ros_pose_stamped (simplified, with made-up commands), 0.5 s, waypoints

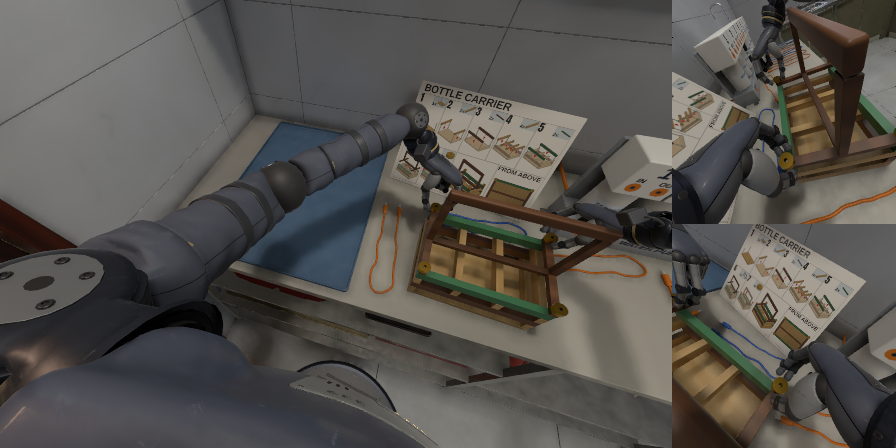R 614 -296 135, -9 26 -96, 95 32 -1, 27, tips 15 26 124, 24 68 126, 7 67 125, -10 40 58, -22 40 53. L 592 -29 136, -27 -8 -96, -28 96 0, 27, tips 15 -26 124, 24 -68 125, 6 -68 125, -10 -41 57, -22 -42 51. Base. Head 25 55. Camera 115 29 642, 52 24 -82, 42 -91 0
right_pose: {position: {x: 0.6140, y: -0.2957, z: 0.1348}, orientation: {x: -0.577, y: -0.805, z: -0.078, w: 0.115}}
right_gripper: {position: 0.0268}
right_thumb: {thumb_x: 0.0147, thumb_y: 0.0257, thumb_z: 0.1244}
right_index: {index_x: 0.0241, index_y: 0.0681, index_z: 0.1255}
right_middle: {middle_x: 0.0066, middle_y: 0.0670, middle_z: 0.1251}
right_ring: {ring_x: -0.0098, ring_y: 0.0401, ring_z: 0.0580}
right_little: {little_x: -0.0218, little_y: 0.0400, little_z: 0.0528}
left_pose: {position: {x: 0.5921, y: -0.0291, z: 0.1360}, orientation: {x: 0.140, y: -0.980, z: 0.019, w: 0.138}}
left_gripper: {position: 0.0267}
left_thumb: {thumb_x: 0.0151, thumb_y: -0.0263, thumb_z: 0.1240}
left_index: {index_x: 0.0238, index_y: -0.0681, index_z: 0.1250}
left_middle: {middle_x: 0.0057, middle_y: -0.0680, middle_z: 0.1254}
left_ring: {ring_x: -0.0097, ring_y: -0.0409, ring_z: 0.0566}
left_little: {little_x: -0.0218, little_y: -0.0415, little_z: 0.0512}
base: {forward: 0.0000, left: 0.0000, turn_left: 0.000}
head: {pan: 0.429, tilt: 0.961}

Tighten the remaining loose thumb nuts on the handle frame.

right_pose: {position: {x: 0.6151, y: -0.2954, z: 0.1340}, orientation: {x: -0.192, y: -0.972, z: -0.026, w: 0.137}}
right_gripper: {position: 0.0304}
right_thumb: {thumb_x: 0.0145, thumb_y: 0.0235, thumb_z: 0.1244}
right_index: {index_x: 0.0240, index_y: 0.0699, index_z: 0.1255}
right_middle: {middle_x: 0.0066, middle_y: 0.0692, middle_z: 0.1250}
right_ring: {ring_x: -0.0097, ring_y: 0.0394, ring_z: 0.0647}
right_little: {little_x: -0.0213, little_y: 0.0389, little_z: 0.0587}
left_pose: {position: {x: 0.5913, y: -0.0280, z: 0.1357}, orientation: {x: 0.501, y: -0.854, z: 0.071, w: 0.123}}
left_gripper: {position: 0.0297}
left_thumb: {thumb_x: 0.0151, thumb_y: -0.0243, thumb_z: 0.1240}
left_index: {index_x: 0.0238, index_y: -0.0685, index_z: 0.1250}
left_middle: {middle_x: 0.0057, middle_y: -0.0699, middle_z: 0.1253}
left_ring: {ring_x: -0.0097, ring_y: -0.0405, ring_z: 0.0647}
left_little: {little_x: -0.0208, little_y: -0.0392, little_z: 0.0567}
head: {pan: 0.431, tilt: 0.959}
